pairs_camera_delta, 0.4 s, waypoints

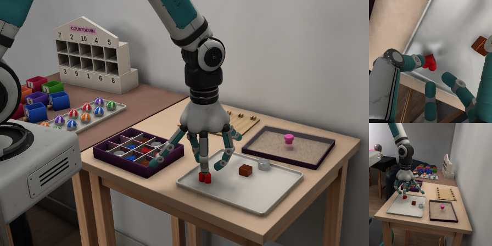R 48 86 1148, 4 91 42, 50 35 -79, 37, tips 0 -26 147, 113 -37 129, 16 21 147, -15 21 147, -112 -36 130. Camera 613, -4 -91 -42

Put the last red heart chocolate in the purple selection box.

position x=+1 y=+15 z=+8 rotation rx=+0.0 ry=+0.0 rz=+0.1 grip=+1 thumb thumb_x=+0 thumb_y=+0 thumb_z=+0 index index_x=+0 index_y=+0 index_z=+0 middle middle_x=+0 middle_y=+0 middle_z=+0 ring ring_x=+0 ring_y=+0 ring_z=+0 little little_x=-1 little_y=+0 little_z=-2
